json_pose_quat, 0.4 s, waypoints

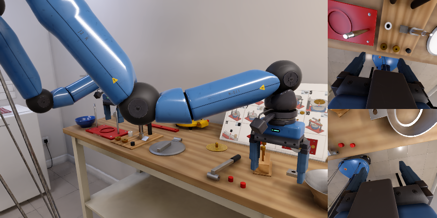R 427 -595 122, 0 0 -100, 0 -100 0, 94. L 500 172 122, 0 0 -100, 0 -100 0, 94. Base. Camera -122 -749 403, 71 67 -22, 68 -74 -5
{"right": {"position": [0.427, -0.595, 0.122], "rotation": [0.000, -1.000, 0.000, 0.000], "gripper": 0.094}, "left": {"position": [0.500, 0.172, 0.122], "rotation": [0.000, -1.000, 0.000, 0.000], "gripper": 0.094}, "base": [0.000, 0.000, 0.000]}

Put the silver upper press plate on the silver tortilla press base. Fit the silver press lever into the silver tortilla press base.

{"right": {"position": [0.436, -0.578, 0.120], "gripper": 0.054}, "left": {"position": [0.507, 0.151, 0.120], "gripper": 0.054}}
